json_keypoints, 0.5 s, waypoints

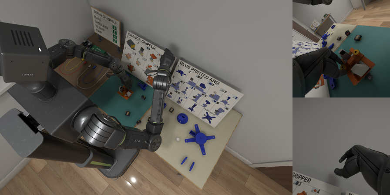R 583 -146 391, 63 56 -54, 68 -7 73, 11, tips 13 23 104, 13 56 105, 6 36 62, -9 33 56, -18 34 49. L 407 27 77, 1 -1 -100, 15 99 -1, 4, tips 11 -28 105, 14 -52 106, 5 -37 62, -9 -35 56, -18 -34 50. Base. Camera 80 -445 1049, 32 29 -90, 61 -79 -4
{"right": {"points": [507.5, -212.9, 455.9, 572.6, -144.5, 380.2, 593.8, -146.8, 402.7], "thumb": [12.7, 22.6, 104.2], "index": [13.0, 56.1, 105.2], "middle": [5.6, 36.1, 61.8], "ring": [-8.6, 33.4, 55.7], "little": [-18.5, 33.9, 48.9]}, "left": {"points": [405.8, 28.0, 196.6, 408.9, 38.6, 76.5, 405.2, 14.9, 76.7], "thumb": [11.1, -27.9, 104.6], "index": [14.3, -52.1, 106.1], "middle": [5.2, -36.8, 62.0], "ring": [-8.5, -34.6, 56.0], "little": [-18.1, -33.9, 50.4]}, "base": [0.0, 0.0, 0.000]}

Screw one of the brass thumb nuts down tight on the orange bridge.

{"right": {"points": [507.6, -212.9, 455.8, 572.9, -144.7, 380.3, 593.8, -146.9, 402.5], "thumb": [12.9, 22.7, 104.2], "index": [12.9, 55.6, 105.1], "middle": [4.8, 36.1, 61.3], "ring": [-8.7, 34.1, 54.9], "little": [-18.3, 33.9, 48.9]}, "left": {"points": [406.2, 26.4, 196.8, 408.4, 36.3, 76.9, 405.3, 16.5, 76.8], "thumb": [7.0, -39.9, 102.7], "index": [19.1, -39.3, 103.1], "middle": [5.1, -36.8, 61.3], "ring": [-8.6, -34.6, 55.2], "little": [-17.9, -33.9, 50.4]}}
